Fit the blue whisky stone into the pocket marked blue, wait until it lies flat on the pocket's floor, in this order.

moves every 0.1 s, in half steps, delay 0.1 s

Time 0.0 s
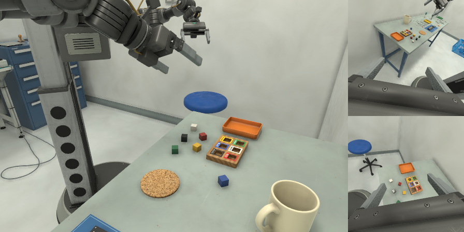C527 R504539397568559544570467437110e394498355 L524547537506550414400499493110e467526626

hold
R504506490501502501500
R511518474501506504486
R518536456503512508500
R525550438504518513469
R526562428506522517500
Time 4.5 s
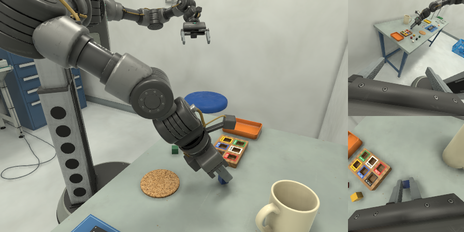C527 R530598360556581518531500405019e438506349 L524547537506550414400499493110e467526626

R509458540500532500500e489506500
R510468547499534501500
R510478552499536501500
R512486554501536501500
R510492552501536501500
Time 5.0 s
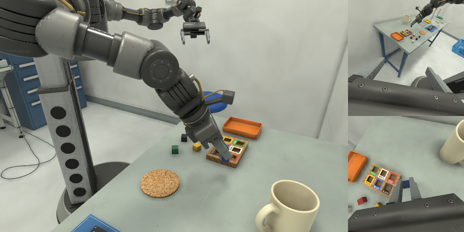C527 R532588370558582502504500400019e437506349 L524547537506550414400499493110e467526626

R510494552500536500500
R509498554500536500500
R509504554499536501500
R509510554499536501500
R510514555499536501500
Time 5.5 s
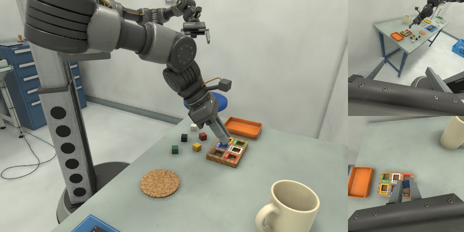C527 R534587384556582484472501404019e455506352 L524547537506550414400499493110e467526626

R507522549500530500500
R506526537500524500500
R502528521500516500500
R500524508
R499514501
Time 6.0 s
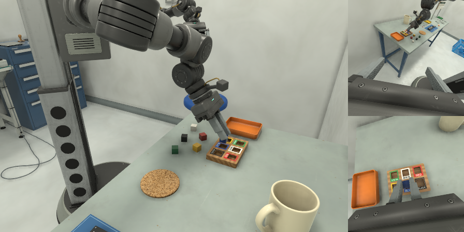C527 R536593395550581471450501414019e478508363 L524547538506550414400499493110e467526626

hold
hold
hold
hold
R500504500
R499508499
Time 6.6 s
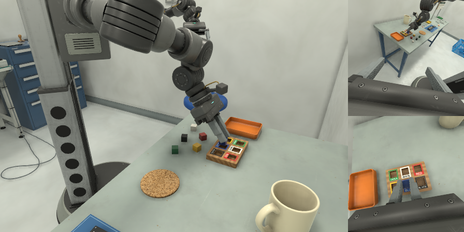C527 R536594395550582471449501414019e479509364 L524547537506550414400499493110e467526626

R499510499500498500500
R500510500
R500510500
R500510500
R500510500
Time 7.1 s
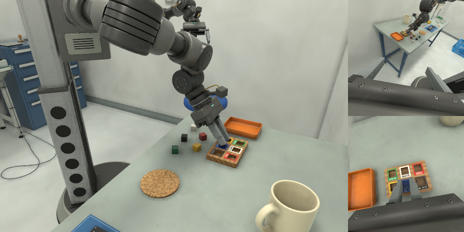C527 R536597395550582471450501413019e479510364 L524547537506550414400499493110e467526626

R500508500
R500506500
R500504500
hold
hold
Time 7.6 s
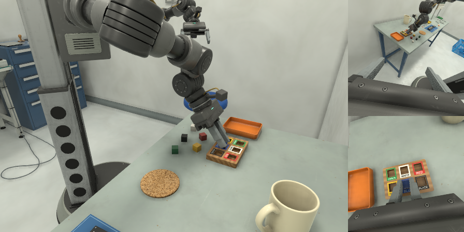C527 R536599395551581471450501413019e479510364 L524547537506550414400499493110e467526626

hold
R499502501500500503517
hold
R500502500
Re501496501
hold
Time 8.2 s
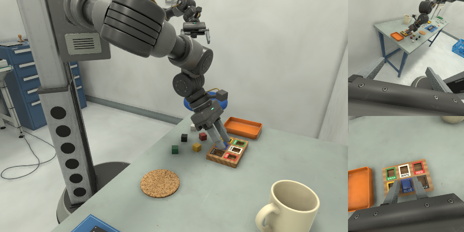C527 R536599395550582471450500413036e480510364 L524547537506550414400499493110e467526626

hold
R497490503
R494474503
R487452507501500499511
R477432514
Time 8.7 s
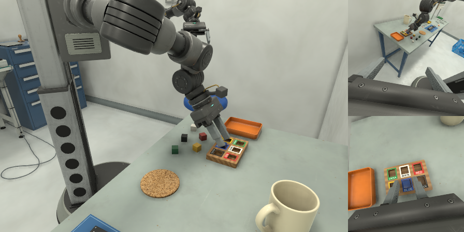C527 R535596395550582472450500413036e480509364 L524547537506550414400499493110e467526626

R472428517500500500521e506470506
R472436517e516462510
R476448516499502501509e523454517
R479460513e521444518
R480468509e521448518
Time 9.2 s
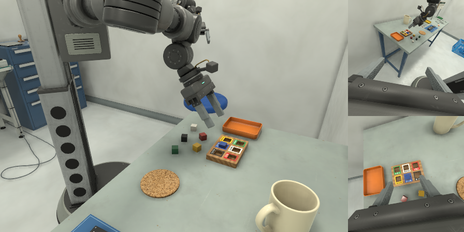C527 R529580399550582472450501413070e481501365 L524547537506550414400499493110e467526626

R487480504e511466511
hold
hold
hold
hold
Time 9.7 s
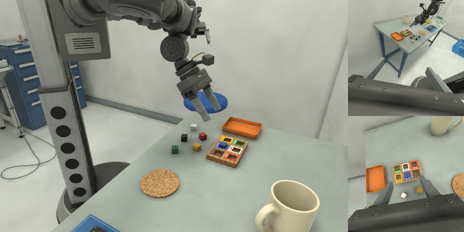C527 R526576400550582471450500414070e483494367 L524547537506550414400499493110e467526626

hold
hold
hold
hold
hold
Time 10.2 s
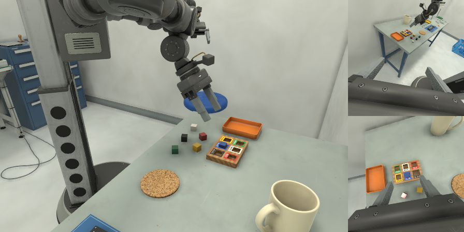C527 R526576400550582471450500414070e483494367 L524547537506550414400499493110e467526626

hold
hold
hold
hold
hold
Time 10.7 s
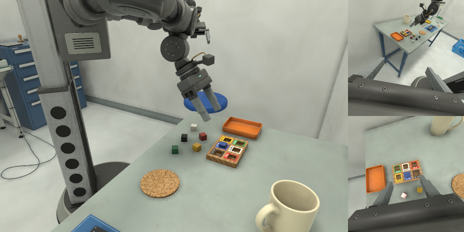C527 R526576400550582471450500414070e483494367 L524547537506550414400499493110e467526626

done
